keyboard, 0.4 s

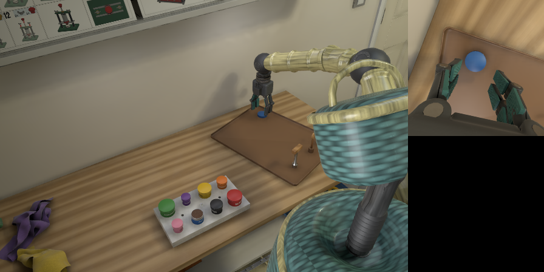R 214 887 1292, 0 100 -1, 71 0 -70, 64. Camera 949, -4 63 78, 100 7 0

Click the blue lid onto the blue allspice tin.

> d9 f9 w15
